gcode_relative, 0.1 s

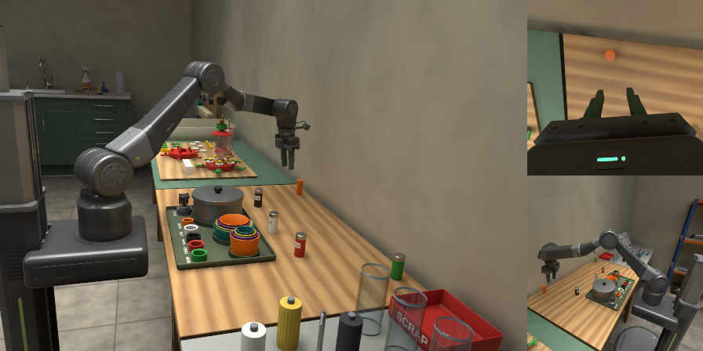R 726 295 136, 12 2 -99, 19 -98 0, 41. Base. Camera 142 -1135 533, 31 91 -28, 95 -30 6

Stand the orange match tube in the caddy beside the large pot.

G91 G1 X20.4 Y5.6 Z-8.7 A0.1 B-0.6 C1.0 S41.0
